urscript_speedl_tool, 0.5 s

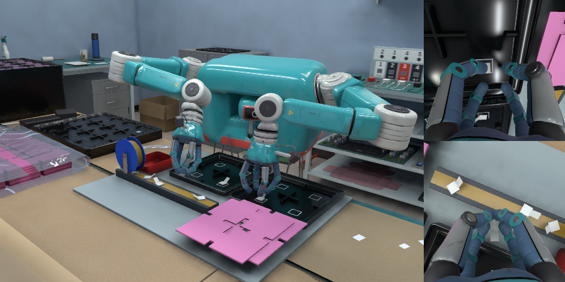R -71 391 949, -16 85 -50, -50 37 78, 12, tips 0 -8 124, 7 0 124, 0 18 124, -18 0 123. L 130 424 905, -8 99 -10, 10 -9 -99, 31, tips 0 22 123, 22 0 123, 0 -22 123, -23 0 123. Base. Camera 1219, 1 31 95, 100 -2 0

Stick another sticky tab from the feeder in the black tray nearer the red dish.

speedl(in_tool([-0.162, 0.154, -0.095, -0.24, 0.23, 0.56]), a=5) # right
rq_move(255) # right
set_thumb([0.000, 0.000, -0.005]) # right
set_index([-0.004, 0.000, -0.007]) # right
set_middle([0.000, -0.012, -0.004]) # right
set_ring([0.010, 0.000, -0.005]) # right
speedl(in_tool([-0.199, 0.029, -0.017, 0.05, 0.35, -1.26]), a=5) # left
rq_move(182) # left
set_thumb([0.000, -0.003, 0.000]) # left
set_index([0.000, 0.000, 0.000]) # left
set_middle([0.000, 0.000, 0.000]) # left
set_ring([0.001, 0.000, -0.002]) # left
set_base([0.000, 0.000, 0.000])
